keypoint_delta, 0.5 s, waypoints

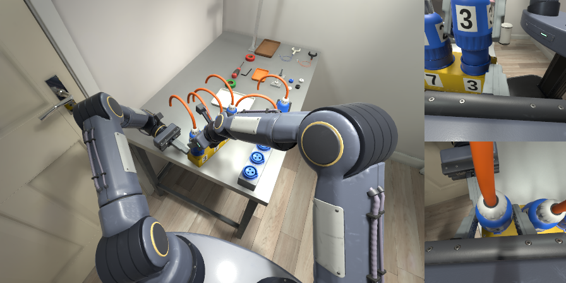R -60 581 466, -49 78 39, 64 1 77, 54. L -104 634 454, 80 20 -57, -58 1 -81, 0. Camera 698, 0 78 62, 100 0 0

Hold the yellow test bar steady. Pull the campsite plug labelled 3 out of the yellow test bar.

R496497500511504507499502492 L499507499499508500499509500
